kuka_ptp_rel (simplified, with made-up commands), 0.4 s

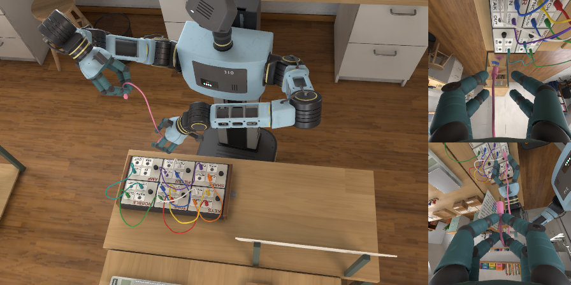R joints 138 39 -80 59 137 -109 -117, 418 -175 533, 13 62 -77, -98 22 0, 1, tips 18 -7 131, 19 10 131, -19 6 130, -19 -6 130. L joints 121 22 -99 103 -57 45 83, 408 -130 252, 8 -67 -74, 99 12 0, 36, tips 19 26 131, 19 -26 131, -19 -26 131, -19 26 131. Torso joints 645. Base. Camera 962 290 1383, -45 -19 -87, -26 96 -8

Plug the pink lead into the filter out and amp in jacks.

R: GRIP(0.0)
